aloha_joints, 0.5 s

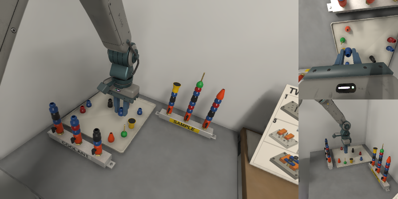R joints -7 36 -6 108 5 36 8, 551 19 933, 0 -1 -100, 16 99 -1, 24. Torso joints 580. Base. Camera 133 -151 1335, 79 14 -60, 27 -95 14
[-0.123, 0.628, -0.102, 1.881, 0.084, 0.635, 0.132, 0.22, 0.580, 0.000, 0.000, 0.000]

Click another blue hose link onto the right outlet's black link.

[-0.191, 0.341, -0.122, 2.186, 0.053, 0.624, 0.191, 0.00, 0.580, 0.000, 0.000, 0.000]
